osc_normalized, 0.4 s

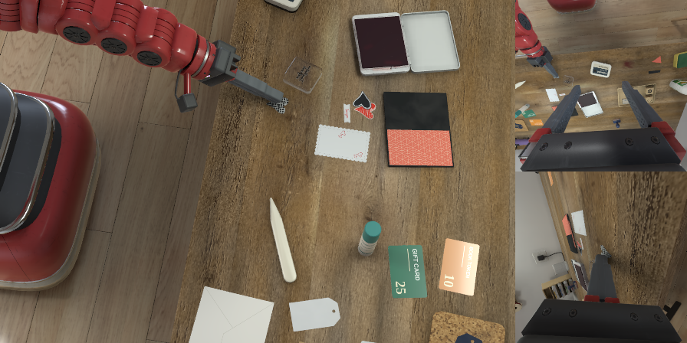R 715 -15 766, 83 0 -56, -55 18 -81, 0. L 676 225 1051, 0 0 -100, 0 100 0, 80. Camera 791 -728 2037, -6 41 -91, 99 15 0

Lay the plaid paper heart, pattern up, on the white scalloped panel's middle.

[0.000, 0.000, 0.000, 0.000, 0.000, 0.000, 0.99, 0.000, -0.002, 0.000, 0.000, 0.000, 0.000, -1.00]
